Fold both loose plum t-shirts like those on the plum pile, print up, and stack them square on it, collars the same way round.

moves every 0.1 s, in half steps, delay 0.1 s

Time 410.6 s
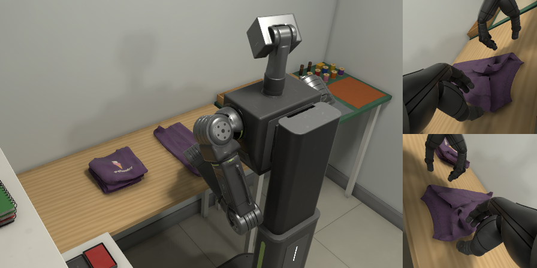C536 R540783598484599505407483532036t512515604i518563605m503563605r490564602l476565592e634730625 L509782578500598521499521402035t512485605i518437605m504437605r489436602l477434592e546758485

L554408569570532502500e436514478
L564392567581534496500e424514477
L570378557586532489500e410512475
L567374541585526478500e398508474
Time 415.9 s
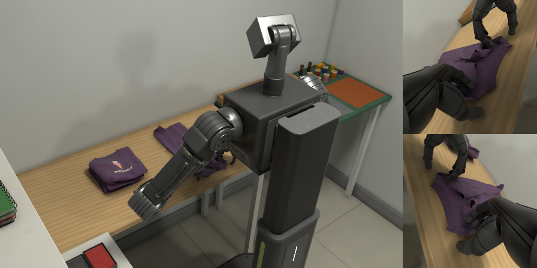C536 R539794598490599504406490532036t512515604i518563605m503563605r490564602l476565592e631735623 L510794576500599511502511401035t512485605i518437605m504437605r489436602l477434592e469745485

hold
hold
hold
R502502499498500496500 L500502500496500500500
R501502497497502495500i500501500m500501500l500501500 L502504499493500499500t500501500
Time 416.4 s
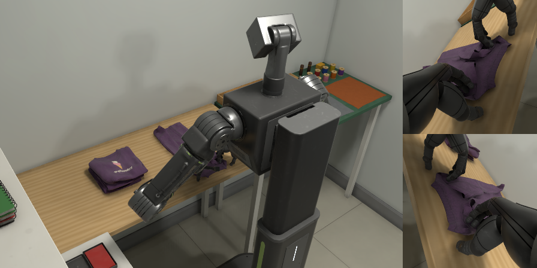C536 R539795598490599503406490532036t512515604i518563605m503563605r490564602l476565592e630735623 L510795576500599511502511401035t512485605i518437605m504437605r489436602l477434592e469745485

R505502493497502495500 L505504496493500499500
R509502487r500501500 L510502488i500499500m500499500r500499500
R516500479499500498500 L515500480
R522500472t500499500i500501500m500501500l501501500 L521500470t500501500i500499500m500499500l500499500
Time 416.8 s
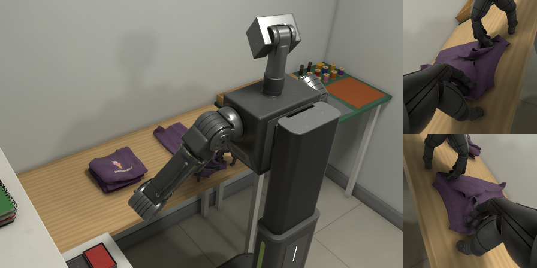C536 R540795597493600502406493533036t512515604i518564605m503564605r490564602l476566592e630735623 L510795576500600507502507400036t512485605i518436605m504436605r489436602l477434592e469745486

R526500467r500501500 L523500464m500499500r500499500
R527500464501500502500t500498500i500501500m500502500r500502500l500502500e515504490 L526500463t500502500i500499500m500498500r500499500l500498500
R527500464i500501500l500501500 L526500463503500501500
R526500467502500504500t500497500i500502500m500503500r500502500l500502500 L525500464504500500500t500502500i500498500m499497500r500498500l500498500
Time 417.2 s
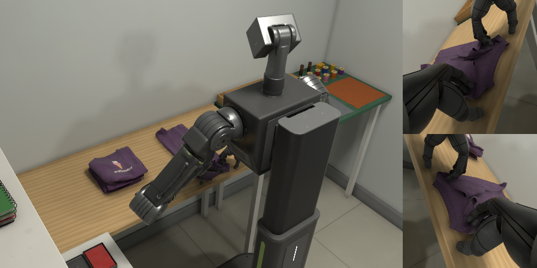C536 R543795593493600502406493533038t512514604i518565605m503565605r490565602l477567592e632736621 L513795572500600507502507400038t512486605i518435605m504435605r489435602l477433592e471745483

R525504470504500513500m500502500 L521504465513500500500
R524506475507500523500t500497500i500503500m500502500r500502500l500503500 L516506470525498501500t501502500i500497500m499498500r500497500l500498500
R523508478510500531500r500502500 L515508472534500501500t501502500m500498500l500498500
R522510481512500534500t500498500i500502500m500501500r500502500l500502500 L514510473537500502500t500503500i500498500m500498500r500498500l500498500
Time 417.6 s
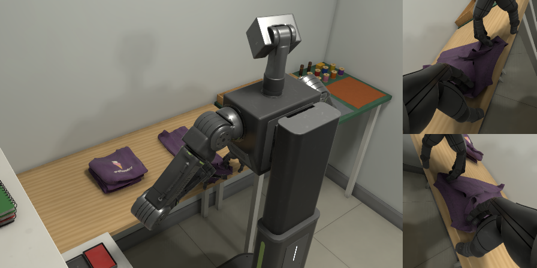C536 R547796588487599504406487533043t512512604i518567605m503568605r489567602l477569592e636737618 L516796566500599513502513401043t512488605i518433605m503431605r489433602l477431592e473744476

R518512482513500536500 L513512476537500502500t500502500m501499500
R516512483510500535500i500501500m500501500r500501500l500501500 L510512480536500500500i500499500r500499500l500499500
R514512484510500535500r500501500 L510512484536500500500t500501500
R512510488511498532500 L510512484534502501500
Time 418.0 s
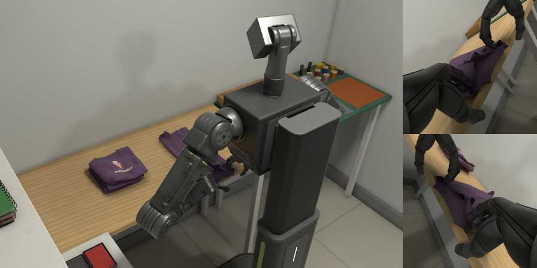C536 R549797585469595511411467532047t512510604i518569605m503569605r489569602l477571592e643738613 L518797563499595533503533405047t513490605i518431605m503430605r489431602l477429592e479742467

R508508489509498522500 L509510487525502501500
hold
L503502496
Lm500501500
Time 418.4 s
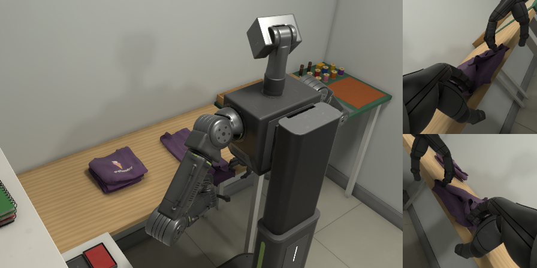C536 R550798584457589515416454529047t512510604i518569605m503570605r489570602l477572592e646738609 L519798562499589546502546411048t513491605i518431605m504430605r489430602l477429592e486742460

Rm500499501
hold
R500500500501500502500t500501500i500499500m500498500r500499500l500498500 Lt500499500i500501500m500502500r500501500l500501500
R501502497502500508500 L502500499507498501500t500495500i500503500r500506500l500506500
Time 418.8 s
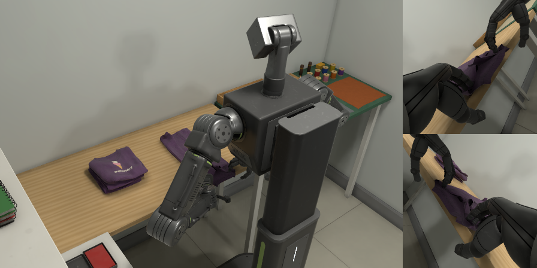C536 R550799584456588515416453529047t512510604i518569605m503570606r489570602l477572592e646739609 L519799562499588547502547412048t513491605i518431605m504430605r489430602l477429592e486742460

R502502495505500515500t500502500i500497500m500497499r500497500 L503502496514498502500t500498500i500502500m500502500r500502500l500501500
R504504494505500520500t501505500m500498500r500494500l500495500 L505504496521500501500t500496500i500502500r500505500l500505500
R505504491507500523500t500502500m500498500r500498500l500499500 L507506492522500500500t501491498i500506499m500504499r500505500l500504500
R505504491507500523500t500503500i500498500m500499500r500495500l500495500 L507506492522500500500t500500499i500501500m500501500r500502500l500502500
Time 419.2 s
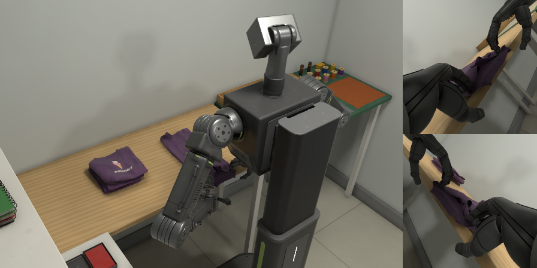C536 R550799583449584517420446528042t513512604i518567605m503567605r489566602l477568592e646739607 L520799561498585553502553416042t513488605i518433605m504432605r489435602l477433592e489742458

R504502489509500522500t501509499i500495500m500497500r500496500l500496500 L508504494522500500500t500494499i500504500m500503500r500504500l500503500
R502502490509500522500t500503500i500496500m500496500r500498500l500498500 L507504496525500501500t499501501i500501501r501500500l500500499
R502502490508500521500t500505500m500498500r500497500l500497500 L507502496522502500500i500501500m500501500r500503500l500503500
R501502493505500515500t499499500i500499500m500498500l500499500 L508500498518502500500t500493499i500504499m500503499r500503500l500503500
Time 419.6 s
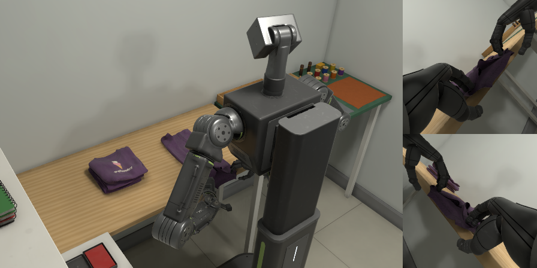C536 R550799582439577521428436525033t513518604i518563605m503564605r489562602l477564592e646741605 L521799561498577563502564423035t513483604i518437606m504434605r490438602l477436592e490743458

R498498496t500503500i500496500m500495500r500496500l500496500 Lt500496500i500505500m500505500r500504500l500504500
R496496497 L504496503
R496494500t500504500i500495500m500495500r500496500l500496500 L502494504t500498501i500504501m500504501r500504500l500504500
R496494500t500503500i500496500m500495500l500497500 L502494504i500504500m500505500
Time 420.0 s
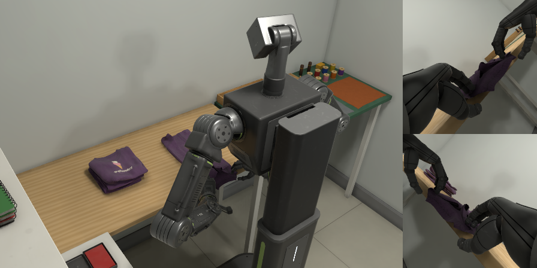C536 R550799582435573522431432524027t513520604i518559605m503560605r489559602l477561592e645742604 L522799561499573568502568427027t513479604i518441606m504438605r490442602l477440592e489744460

R496494500t500503500i500498500m500499500r500496500l500496500 L502494504t500496500i500505500m500505500r500504500l500504500
R496494500499500498500t501510498i500495499m500497499r500496500l500495500 L502494504497500499500t500496500m500506500r500503500l500503500e510500493
R496494500498500496500t500503500i500496500m500495500r500495500l500495500 L500492504496500500500t500495500i500505500m500505500r500505500l500505500
R496492502t500502500i500496500 L500492504496500500500t500496500m500506500
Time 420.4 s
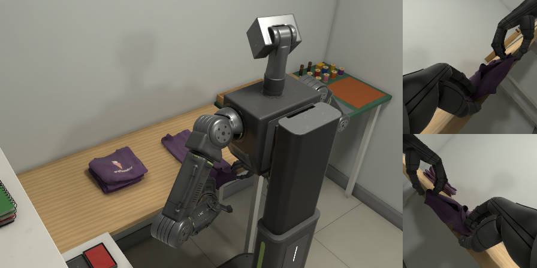C536 R549798582435573522431432524021t513524604i518556605m503558605r489555602l476557592e645742604 L522798562499573568502568427019t513476605i518446606m504443606r489445602l477444592e489744460

R495492503497500495500t499500501i500497500m500496500r500495500l500495500 L500492504494500501500t500496499i500504499m500502499r500506500l500506500
R495492503497500495500t499502501i500496500m500495500 L501492506494500501500t501488496i499508497m500504498r500506500l500506500
R494492501497500495500i500496500m500495500 L501492506t502481493i499511496m500506497
Rt500503500i500498500m500498500 L500494504496500500500t502482493i499510497
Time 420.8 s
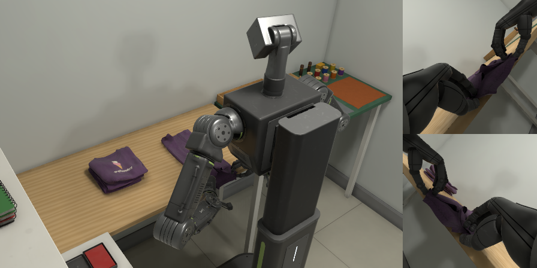C536 R548797582437575521429434525013t513527604i518551605m503552605r489550602l476551592e646742605 L522797562499576566501566424008t513470604i518451605m504447605r489451603l477450592e491744458

Rt501509497i500496499m500497499r500496500l501496500
R498498501t502517494i499492497m500495498r500495500 Li500509497r500501500
Rt502520491i499490496m500494497r500496500l500496500 Lt502486494m500504499l500501500
Rt502516493 Li500510496r500501500
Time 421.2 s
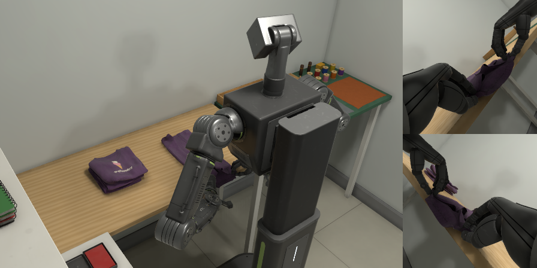C536 R548796582439576521428435525002t513533603i518547604m503549605r489546603l477548592e646741605 L522796563499577564501564423001t513465602i517452605m503450604r489454602l477452592e492744458

Lr500501500
Lt501486494m500504499l500501500
Lr500501500l500501500
Rt502516493
Li499511496m501505498r500501500l500501500
Rr500499500 Lt501485493
Rm501495498
hold
hold
hold
Lr500501500
R501500502 L500502500
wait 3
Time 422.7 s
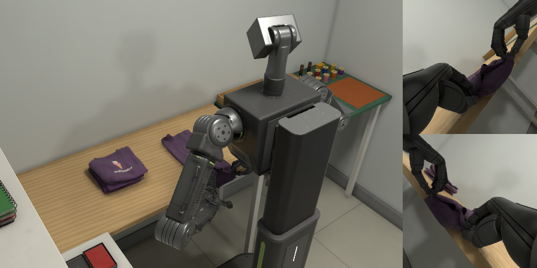C536 R548796582439576521428435525001t513535603i517548605m504549605r489544603l476546592e646741605 L522796563499577564501564423000t514465603i518453605m504451604r489457603l477455592e492744458

R496480502505500491500 L497480504495500504500
R494460505508500485500 L495460509489498510500
R489444510508502480500e506482517 L491442513486498513500
R486436516508502480500 L489432519486498513500l500501500
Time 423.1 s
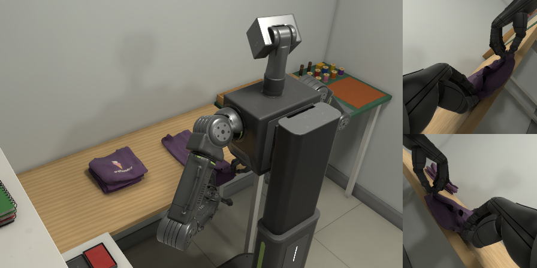C536 R547793583442578523425438524001t513535603i517548605m504549605r489544603l476546592e646741606 L521793564496579561500561421000t514465603i518453605m504452604r489457603l477455592e493743457

R479432521504500485500 L484428526488500508500
R475430530498500487500 L478430533489500501500
R468432540494498492500 L471434541489502496500
R463434547492500493500 L465436546490502494500
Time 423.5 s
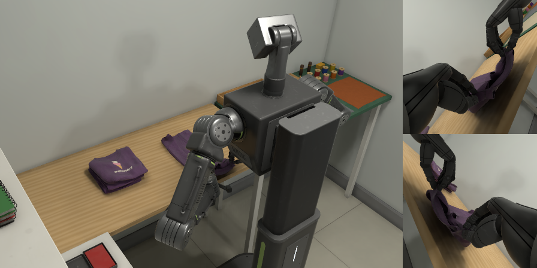C536 R545783587449583524420444523001t513535603i517548605m504549605r489543603l476546592e647737609 L518782568492582556499556417000t514465603i518453605m504452604r489457603l477456592e492742457

R460436555489500492500 L461438552489502492500
R456440559487500491500 L456440557487500491500
R451442564486500489500e464466558 L453444563483500488500
R448446567483500488500 L449446569482502486500
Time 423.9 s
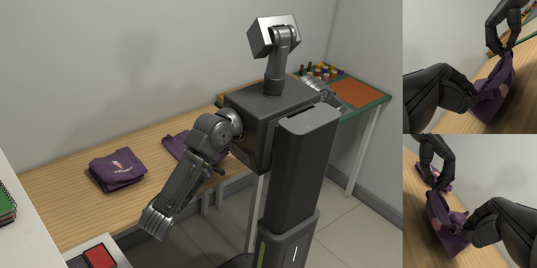C536 R539774594453586520418449526001t513535603i517548604m504548605r489543603l476546592e644734616 L513774575496585552500552415000t514465603i518453605m504452604r489457603l477456592e479743466

R446452571482500486500 L447452570480502485500
R446458573479500484500 L446458573479502484500
R445464574475500481500 L446464573476500483500
R446468573472500478500 L446470573472500480500
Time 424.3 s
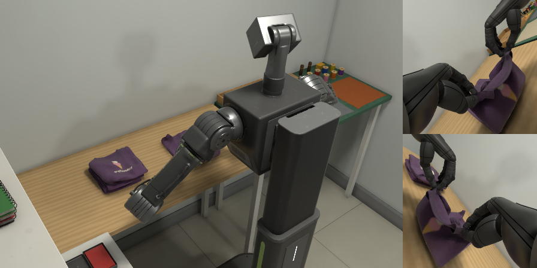C536 R530767607460591510414459531001t513535603i517548604m504548605r489543603l476546592e637728625 L504766588503591541504541409000t514465603i518453605m504452604r489457603l477456592e467741481

R446474571469500477500 L446474573469500477500
R446478571469500477500e439446552 L446478571468500476500
R449484569467500478500 L447482568468500476500
R450488567467500478500 L450488567468500476500
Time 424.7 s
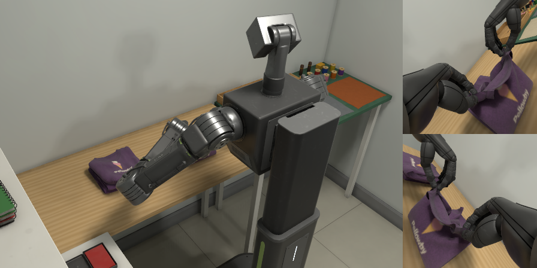C536 R523764616470595497411474536001t513535603i517548604m504548605r489543603l476546592e628721633 L496764597513595528507527404000t513465603i518453605m504452604r489457603l477456592e459737496

R453496563469500477500i500490497 L453496563471500476500
R456502559469500477500 L457504559471500476500
R456512557469502477500 L458510556471500476500
R460516555469502477500m500495498l500499500 L460516555472500478500
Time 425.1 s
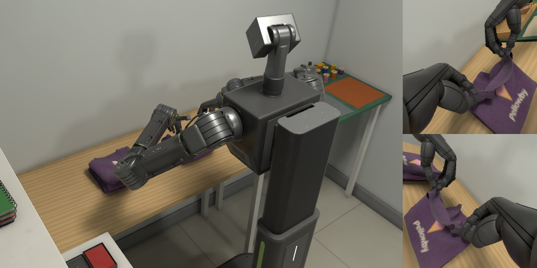C536 R515763628484596477408494539001t513534603i517547605m504548604r489543603l476546592e619714639 L488763608527596509510507401000t513465603i518453605m504452604r489457603l477456592e456734509

R459522553472502478500t502517493m500494498r500499500 L461522552472500478500
R461524552472500480500 L461524552472500480500
R463528552475500481500 L463530552473500482500
R462534550475500481500i499490496l501499500 L462534550476500483500
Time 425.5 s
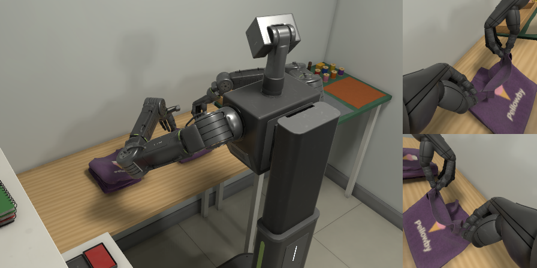C536 R508767636495592462409511539000t513534603i517547605m503548605r489543603l476545592e608712641 L482767617538592494509489401000t513465603i518453605m504452604r489457603l477456592e456732521

R464540549476500483500 L464540549476500483500
R465546546477502485500 L466546548479500484500
R466550545480502485500 L466550545480500485500
R470550539482500486500 L471548541480500487500
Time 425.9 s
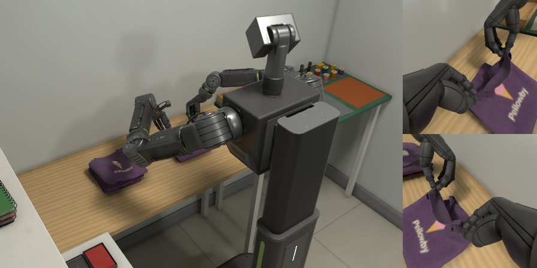C536 R503773644504586450410525536000t512534603i517547605m503547605r489542602l477544592e595715640 L476773625547586481507475403000t513465603i518453605m504452604r489457603l477456592e460731533

R480536528488500490500i500489496 L480536528487498491500
R488520512
hold
Rt502518492r500499500
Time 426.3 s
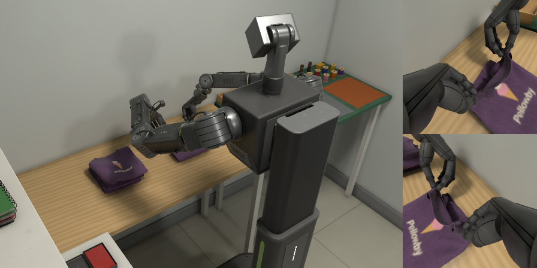C536 R500779648508582443412533534000t512534603i517547605m503547605r489542602l477544592e584718637 L473779629552582475506468406000t513465603i518453605m504452604r489457603l477456592e465729544

Rm500494498
hold
hold
Rl500499500
hold
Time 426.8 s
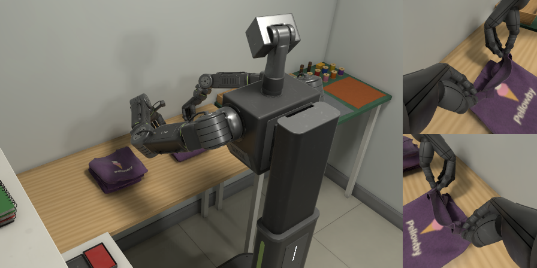C536 R499779648508582444412532535000t512534604i517547605m503547605r489542602l477544592e584718636 L473779629552582476506468405000t513465603i518453605m504452604r489457603l477456592e465729544

R503496496 L502496495
hold
hold
hold
R504498498 L502498499
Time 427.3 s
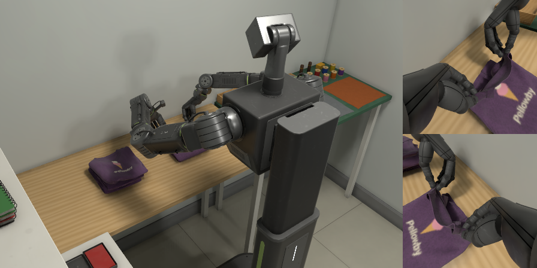C536 R500779648508582444412532535000t512534604i517547605m503547605r489542602l477543592e584718637 L473779629552582476506468405000t513465603i518453605m504452604r489457603l477456592e465729544

hold
hold
R503498496 L503498496
R505498491 L505498493 B503500500
R509498487 L509498487 B506500500
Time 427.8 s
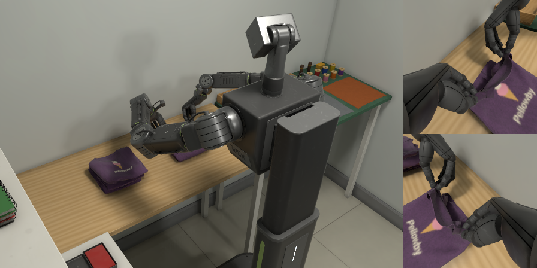C536 R500779648508582444412532535000t512534604i517547605m503547605r489542602l477543592e584718637 L474779629552582476506468405000t513465603i518453605m504452604r489457603l477456592e465729544

R512500483e513496505 L512500483 B509500500
R516500479e520494508 L515500477 B511500500
R520498472 L519500471e486506471 B513500500
R523498469 L522498467 B514500500
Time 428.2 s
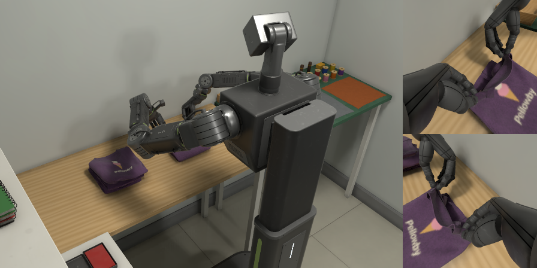C536 R499779649508582444412532535000t512534604i517547605m503547605r489542602l477543592e585718640 L473779630552582476506468405000t513465603i518453605m504452604r489457603l477456592e462730544

R525498465 L524498466 B515500500
R525498465 L525498465 B515500500
R525498465 L524500466 B514500500
R524498466 L523498469 B513500500
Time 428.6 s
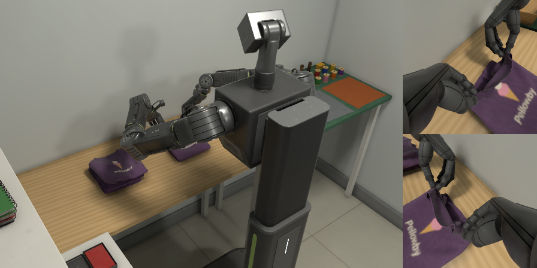C536 R499779649508583444412532535000t512534604i517547605m503547605r489542602l477543592e587717646 L473779630551582476507468405000t513465603i518453605m504452604r489457603l477456592e456732543

R522498472 L522498472 B511500500
R517498476 L519498475 B509500500
R514498482 L513498480 B506500500
L509498487
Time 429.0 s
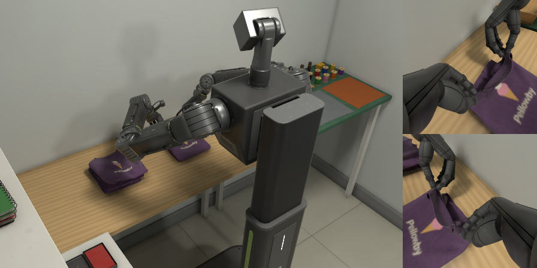C536 R499779648508583444412532535000t512534604i517547605m503547605r489542602l477543592e588717651 L473779629551582476507468405000t513465603i518453605m504452604r489457603l477456592e452733542

hold
R504498494
hold
hold
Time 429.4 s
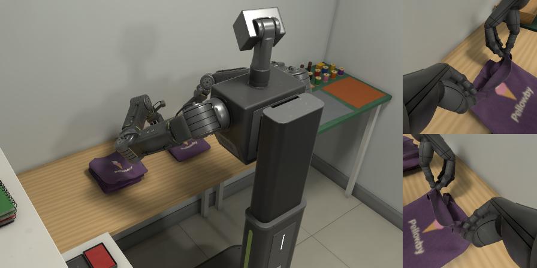C536 R500779648508582444412532535000t512534604i517547605m503547605r489542602l477543592e589717652 L474779628552582476506468405000t513465603i518453605m504452604r489457603l477456592e451733542

hold
hold
hold
hold
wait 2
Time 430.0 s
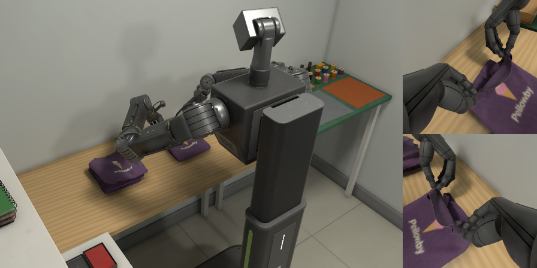C536 R500779647508582444412532535000t512534604i517547605m503547605r489542602l477543592e589717651 L474779628552582476506468405000t513465603i518453605m504452604r489457603l477456592e451733542

hold
R497506504497500499500 L497506504497500499500
R494512510494500496500 L493512508494500496500
R490520516493500495500 L487520515493500495500
R486524518490500494500 L486524518490500494500
R487528520489500492500 L485528519490500494500
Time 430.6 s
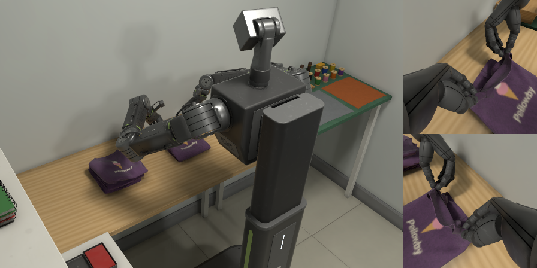C536 R499780649509581442412535534000t512534604i517547605m503547605r489542602l477543592e586718651 L473780629553581474506466406000t513465603i518453605m504452604r489457603l477456592e452733544

R486528518489500492500 L486528516489500492500
R488530517489500492500 L487530515489500492500
R489530514489500492500 L488530512489500492500
R490530512489500492500 L490530512490500494500
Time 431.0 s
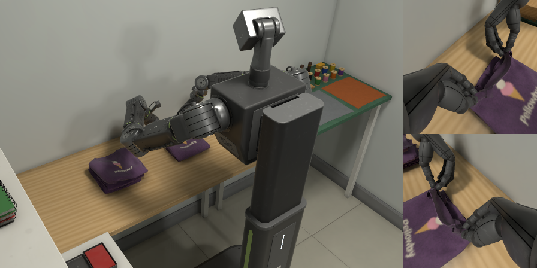C536 R497785652513577437414540531000t512534604i517547605m503547605r489542602l477543592e579721649 L470785632557576469504460409000t513465603i518453605m504452604r489457603l477456592e455733551

R491526509492500493500 L493526508491500495500
R494518505 L495518504494500496500
hold
hold
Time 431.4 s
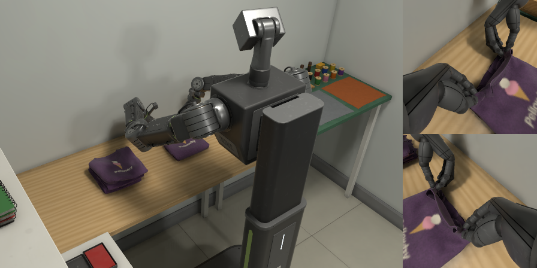C536 R495789654516572433416545529000t512534604i517547605m503547605r489542602l477543592e572723645 L469789634559572465502455411000t513465603i518453605m504452604r489457603l477456592e459732557

R504500498500500500500
hold
hold
R496496500509492496500 L500498504498508510500
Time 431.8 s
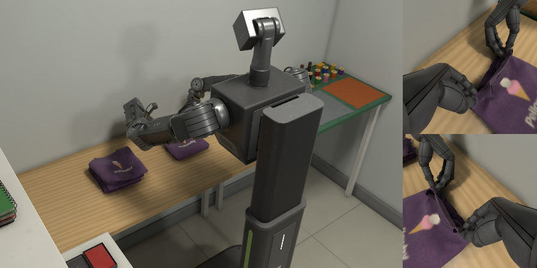C536 R495790654516572433416546529000t512534604i517547605m503547605r489542602l477543592e571723645 L469790634560572465502454411000t513465603i518453605m504452604r489457603l477456592e459732558

R492496502516484492500t502513495i500492497m501496498r500502500l499502500 L500496509498516519500
R487494502523478489500t501503499i501498499m501500500r500505500l500504500 L502494513495524527500t501490496i499508497m500503499r500498500l499498500e510470539
R487494502525476488500t500496501i501503500m501503500r500507500l500508500 L503496512494526529500t500499500i500501499m499500500r500494500l500495500e509466540
R488494499527474487500t500494501i500504500m500504500r500507500l500506500 L503494512495526531500t499507502i500497501m499498501r500493500l500494500e508464539
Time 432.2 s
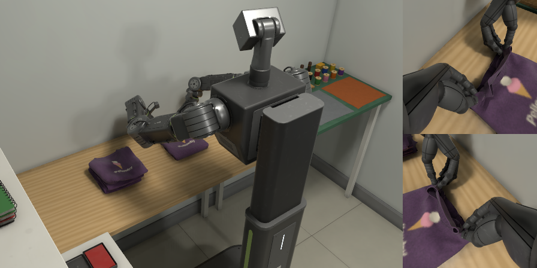C536 R495790654521575437416546527000t513534604i517547605m503547605r489542602l477543592e568722645 L468790635554575461500454411000t513465603i518453605m504452604r489457603l477456592e460730561

R490494498529474486500r500505500l500505500 L505496511495526531500t499508502i500496501m499497501r500493500l500494500e509466536
R491496495529472486500t500494500i500504500m500504500r500505500l500506500 L506496508497528530500t499510501i500494500m500496500r500494500l500494500e509466536
R493496495528474489500t500497500m500502500l500504500 L505496506496526529500t500505501i500497500m500498500r500497500l500496500e509468531
R496496495521484492500t500495500i500505500m500504500r500505500l500506500 L506496504497516521500t500505500i500495500m500496500r500495500l500494500
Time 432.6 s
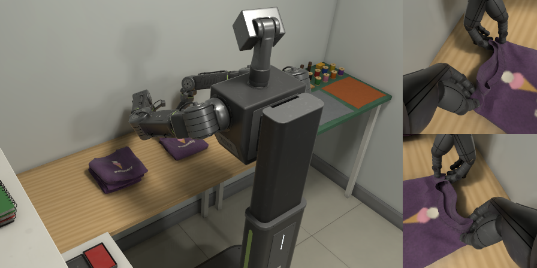C536 R493790655536581454416549522010t513528605i517551605m503551605r489550602l477551592e562718644 L468790637532582452495451413010t512472605i518449606m503449605r489449602l477448592e461725566

R497498495513496496500t500498500i500503500m500502500r500503500l500503500 L505498502498504514500t500502500i500498500m500498500r500498500l500497500
R499498494505506497500t500495500i500505500m500505500r500506500l500506500 L506500499499496507500t500504500i500495500m500495500r500495500l500494500
R501500493504510498500t500498500i500502500m500503500r500503500l500502500 L505500497500492504500t500501500i500499500m500498500r500499500l500498500
R501500493502512499500t500494500i500505500m500506500r500506500l500506500 L507500496502490504500t500506500i500494500m500494500r500494500l500494500
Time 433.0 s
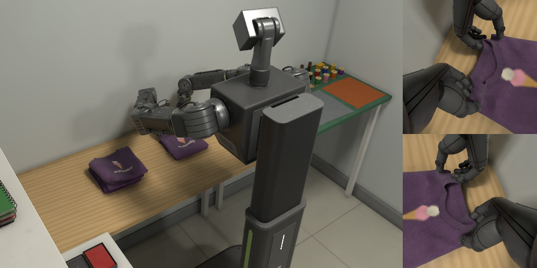C536 R492790655541583464417551521018t513524604i518555605m503555605r489555602l477557592e561717644 L468790638521583449495449414018t512476605i518445605m503445605r489445602l477443592e461722568

R501502493503512501500t500497500i500502500m500502500r500502500l500502500 L507500496502488504500t500502500i500498500m500498500r500498500l500499500
R501502493506512504500t500494500i500505500m500505500r500505500l500505500 L507500496506488504500t500506500i500494500m500494500r500494500l500494500
R503502492508512507500t500498500i500502500m500502500r500502500l500502500 L506502495509488505500t500501500i500499500m500499500r500499500l500499500
R504502489510512511500t500495500i500505500m500505500r500505500l500505500 L507502492513488505500t500506500i500495500m500495500r500494500l500494500
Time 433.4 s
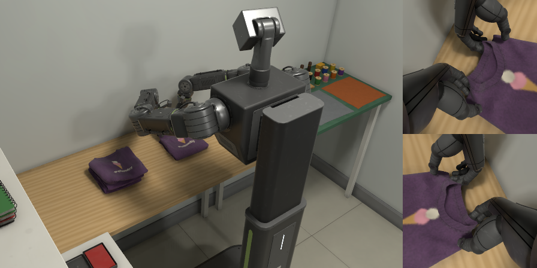C536 R492790654539584463418550528027t512519604i518559605m503559605r489560602l477562592e562717644 L469790638523584451501450413027t512480605i518441605m503441605r489440603l477439592e460723566

R505502488508512512500t500498500i500502500m500502500r500502500l500502500e529494515 L509502491513488505500t500502500i500499500m500499500r500499500l500499500
R505502487509512514500t500495500i500505500m500505500r500505500l500505500 L511502490515488504500t500506500i500494500m500494500r500494500l500495500
R505502488508510512500t500496500 L512502492513488505500
R505500491507508510500 L508502494511492504500
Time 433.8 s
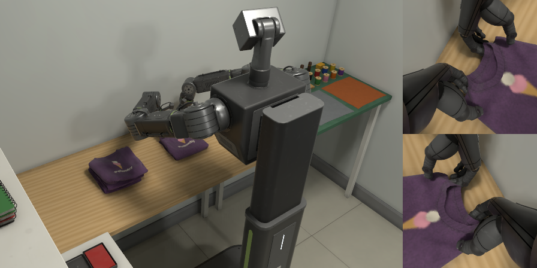C536 R492791653532588465417544535035t512515604i518563605m503564605r489564602l477566592e567716647 L470791637523588459508456410035t512485605i518437605m503437605r489436603l477435592e456724561

R504500494
hold
hold
hold
